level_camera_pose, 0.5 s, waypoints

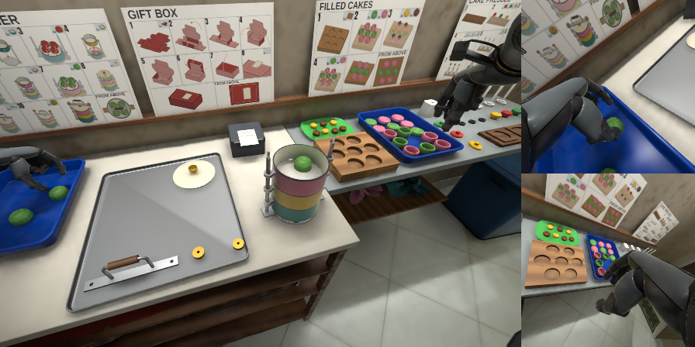R 411 250 443, 1 100 0, 40 0 92, 42, tips 17 18 124, 26 76 125, 6 76 125, -13 40 67. L -590 439 441, 19 98 -2, -1 -1 -100, 30, tips 17 -15 123, 26 -78 125, 6 -44 75, -13 -40 66. Base. Head -7 43. Camera 511, 0 69 73, 100 0 0
R603562361501600500540500592042t500500500i500500500m500500500r500500500 L353610360519598498499499400030t500500500i500500500m500500500r500500500 B500500500 E500500

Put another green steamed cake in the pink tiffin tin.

L348616360520598499503498400030t500501500
